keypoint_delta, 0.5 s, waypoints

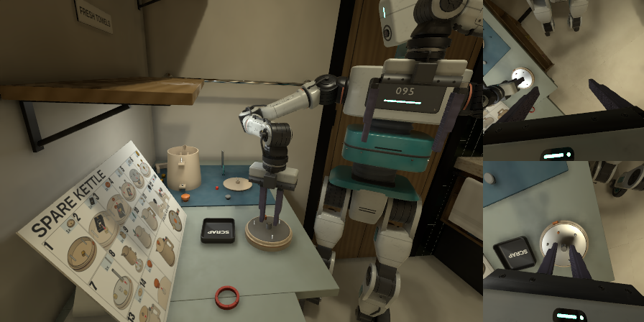R 101 402 592, 1 100 1, 93 0 -37, 31. L 359 123 503, 0 100 0, 92 0 -40, 128. Base. Camera 1261, 2 35 94, 100 -5 0

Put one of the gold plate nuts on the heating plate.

R476463584489499496494499555 L500500500 B500500500
